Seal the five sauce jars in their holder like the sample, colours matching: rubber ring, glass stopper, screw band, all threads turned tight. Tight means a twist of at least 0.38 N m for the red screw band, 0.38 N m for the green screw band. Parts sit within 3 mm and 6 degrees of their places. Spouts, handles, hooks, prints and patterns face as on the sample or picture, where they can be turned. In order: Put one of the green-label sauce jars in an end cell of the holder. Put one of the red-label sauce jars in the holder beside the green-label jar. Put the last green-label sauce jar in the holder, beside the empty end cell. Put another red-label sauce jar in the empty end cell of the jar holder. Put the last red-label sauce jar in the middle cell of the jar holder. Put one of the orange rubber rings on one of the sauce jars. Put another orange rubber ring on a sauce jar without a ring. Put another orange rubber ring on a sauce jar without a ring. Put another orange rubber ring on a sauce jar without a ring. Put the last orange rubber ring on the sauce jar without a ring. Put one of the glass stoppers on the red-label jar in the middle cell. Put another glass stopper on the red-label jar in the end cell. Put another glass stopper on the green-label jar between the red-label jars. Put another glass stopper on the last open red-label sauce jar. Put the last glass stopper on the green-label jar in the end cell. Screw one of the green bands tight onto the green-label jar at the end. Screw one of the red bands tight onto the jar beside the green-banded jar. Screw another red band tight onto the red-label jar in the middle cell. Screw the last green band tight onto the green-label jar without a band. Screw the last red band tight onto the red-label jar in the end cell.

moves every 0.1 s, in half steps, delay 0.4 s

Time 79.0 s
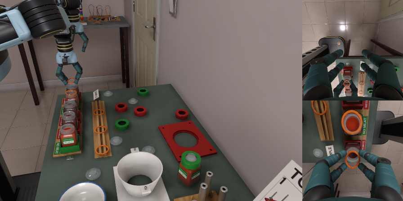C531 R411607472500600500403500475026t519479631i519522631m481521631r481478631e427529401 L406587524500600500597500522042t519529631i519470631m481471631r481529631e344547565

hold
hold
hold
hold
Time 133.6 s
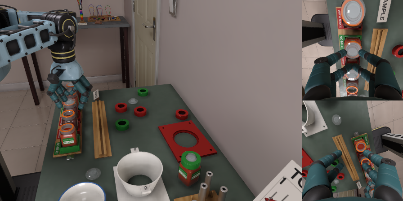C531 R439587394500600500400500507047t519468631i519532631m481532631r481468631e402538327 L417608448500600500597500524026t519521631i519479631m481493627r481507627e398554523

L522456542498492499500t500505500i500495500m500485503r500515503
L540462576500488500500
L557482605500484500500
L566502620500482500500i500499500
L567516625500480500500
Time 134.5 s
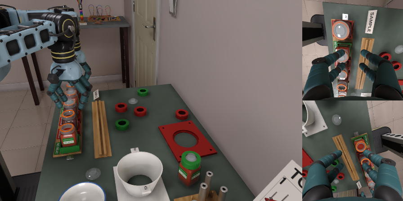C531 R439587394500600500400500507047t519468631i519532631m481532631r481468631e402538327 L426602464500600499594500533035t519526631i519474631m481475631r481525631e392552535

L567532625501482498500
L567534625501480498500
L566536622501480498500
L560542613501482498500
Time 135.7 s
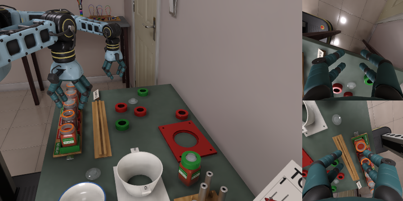C531 R439587394500600500400500507047t519468631i519532631m481532631r481468631e402538327 L454618513500600499583501556035t519526631i519474631m481475631r481525631e384557545

hold
B501497500
B504488500
B508474500
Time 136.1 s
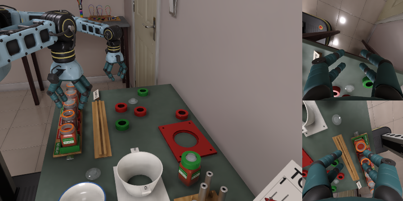C531 R439587394500600500400500507047t519468631i519532631m481532631r481468631e402538327 L454620514501600499583500556035t519526631i519474631m481475631r481525631e384558544

B511461500
B514451499
B516444499
B518440499
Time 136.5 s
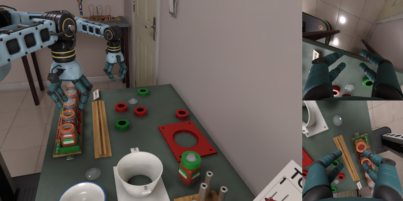C531 R440587392500600500400500507047t519468631i519532631m481532631r481468631e403538325 L456620512501600499583500556035t519526631i519474631m481475631r481525631e385558543

B518441499
B516446499
B514453500
B511463500
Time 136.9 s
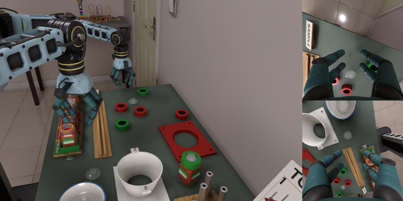C531 R454588369500600500400500507047t519468631i519532631m481532631r481468631e417538302 L469620488501600499583500556035t519526631i519474631m481475631r481525631e399558520

B507475500
B503489499
hold
hold
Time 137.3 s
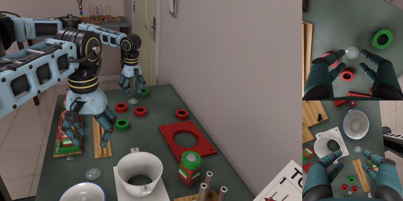C531 R465588350500600501400500507047t519468631i519532631m481532631r481468631e427538283 L480620470500600500583500556035t519526631i519474631m481475631r481525631e410558501

hold
hold
hold
hold
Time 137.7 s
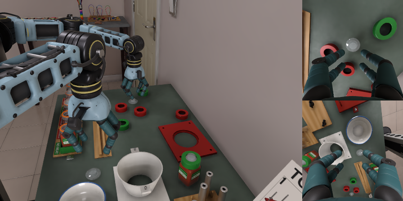C531 R466587348500600500400500507047t519468631i519532631m481532631r481468631e429538281 L481620468501600499583500556035t519526631i519474631m481475631r481525631e411558499

hold
hold
L498516504t500499500i500503500m500502500r500498500
L498530504502500501500t500494499i500511498m500510498r500490498
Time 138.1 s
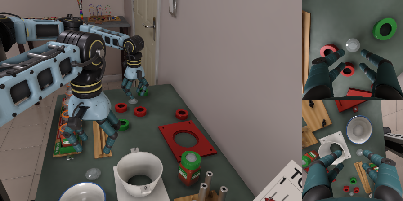C531 R466588348500600500400500508047t519468631i519532631m481532631r481468631e429538281 L482620467501600499583500556035t519526631i519474631m481475631r481525631e411558499

L498536504t500497499i500504499m500504499r500496499
L496528503t500491498i500512497m500513497r500488497
L497518501t500501501i500496501m500497501r500503501
hold
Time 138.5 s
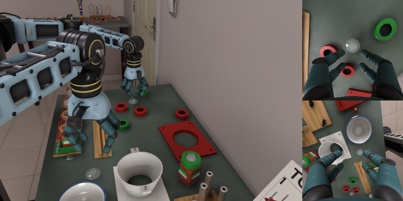C531 R466587348500600500400500508047t519468631i519532631m481532631r481468631e429538281 L482622468501600500583500556030t519524631i519478631m481477631r481523630e411559498

hold
Li500497501
hold
hold
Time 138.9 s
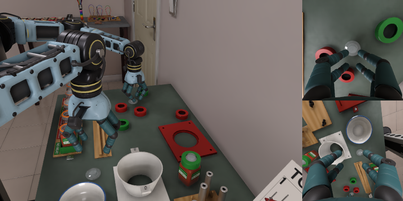C531 R466587348500600500400500507047t519468631i519532631m481532631r481468631e429538281 L482626468500600500583500556025t519521631i519480630m481481630r481519630e412560498

L498500499
L498504499
L498512499
L497518501
L497520501
L497516501
hold
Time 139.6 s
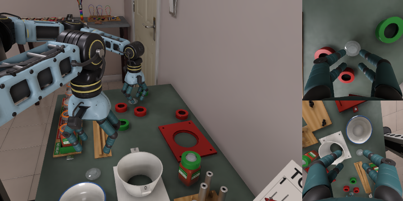C531 R466587348500600500400500507047t519468631i519532631m481532631r481468631e429538281 L482626468500600500583500556030t519523631i519477631m481478631r481522631e412561498

L498504499
hold
hold
hold
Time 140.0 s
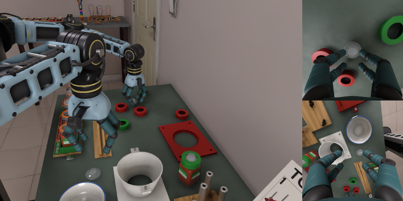C531 R466587348500600500400500507047t519468631i519532631m481532631r481468631e429538281 L482629468500600500583500556030t519523631i519477631m481478631r481522631e412562497

Lt500494500i500506500m500505500r500495500
Lt500488500i500512500m500511500r500489500
Lt500495500i500504500m500504500r500497500
Lt500496498i500507497m500504498r500497498
Lt500493496i500513495m500506497r500494497
L497502501498500499500t500491496i500515494m500509496r500491496
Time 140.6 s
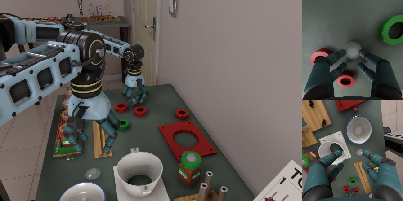C531 R466587348500600500400500507047t519468631i519532631m481532631r481468631e429538281 L482629468500600500583500556025t519520632i519479632m481482631r481518631e412562497

hold
hold
L497498501m500501500r500499500
L496482498500502500500
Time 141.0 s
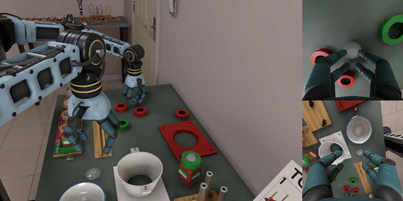C531 R466587348500600500400500507047t519468631i519532631m481532631r481468631e429538281 L482629468500600500583500556026t519521631i519479631m481489628r481512628e412562497

L492462494500504500500
L478436478500508500500
L457420456500510500500
L436422435500514500500
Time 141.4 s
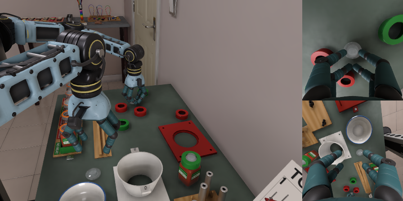C531 R466587348500600500400500507047t519468631i519532631m481532631r481468631e429538281 L482629468500600500583500556026t519521631i519479631m481492627r481508627e412562498

L422434419499516502500
L411450409499516502500
L407458405499516502500
L405464404499516502500
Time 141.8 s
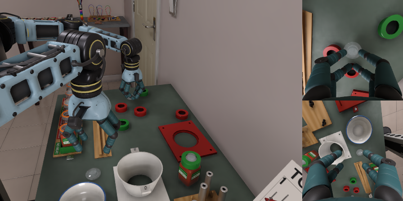C531 R466587348500600500400500507047t519468631i519532631m481532631r481468631e429538281 L477619463501600500586499552026t519521631i519479631m481492627r481508627e410558500

L404468401499516502500
L404470401499516502500
L402470400499516502500
L404468401499516502500e529486472
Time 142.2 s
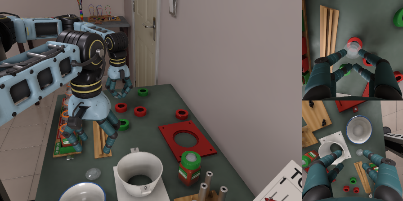C531 R466587348500600500400500507047t519468631i519532631m481532631r481468631e429538281 L464611448501600500590499544026t519521631i519479631m481492627r481508627e408556502

L404468401499516502500
L404470401499518502500
L404472401499516502500
L409478408499516502500
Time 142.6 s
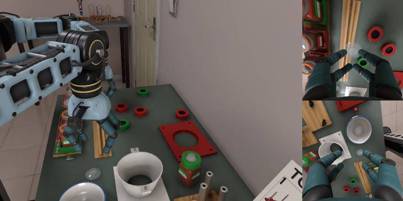C531 R466587348500600500400500507047t519468631i519532631m481532631r481468631e429538281 L449607433501600500593499536026t519521631i519479631m481492627r481508627e411555500

L420486418499514502500
L437496438
L455506455
L472508475
